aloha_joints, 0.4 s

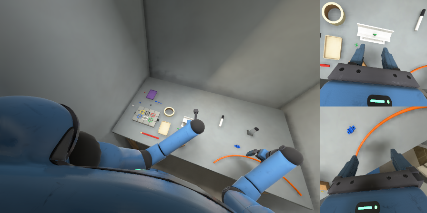R joints 39 10 99 2 -103 167, 426 -487 917, 11 -5 -99, -44 -90 0, 94. L joints -41 13 96 -19 -86 -142, 513 -67 946, 50 0 -87, 0 -100 0, 50. Torso joints 755. Head 20 54. Camera 99 25 1671, 55 20 -81, 34 -94 0
[-0.718, 0.221, 1.677, -0.330, -1.495, -2.470, 0.53, 0.679, 0.181, 1.727, 0.028, -1.792, 2.921, 1.00, 0.755, 0.349, 0.948]

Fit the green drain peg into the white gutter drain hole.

[-0.785, 0.132, 1.751, -0.452, -1.395, -2.393, 0.53, 0.678, 0.181, 1.726, 0.027, -1.791, 2.921, 1.00, 0.755, 0.348, 0.948]
